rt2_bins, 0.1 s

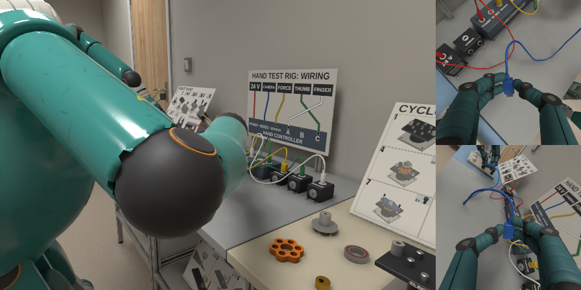R 441 -122 949, 48 82 -32, 70 -14 70, 10, tips 0 -13 144, 12 13 146, -12 14 146. L 432 221 916, 41 -41 -82, -78 -62 -8, 10, tips 0 15 145, 12 -11 146, -12 -13 146. Base. Camera 25 -729 1126, 54 80 -25, 83 -56 1

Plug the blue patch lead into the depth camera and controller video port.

0 135 137 130 151 127 118 255 128 128 128 128 128 128 128 128 128 136 126 129 122 121 137 255 128 128 128 128 129 128 128 128 128 128 128 128
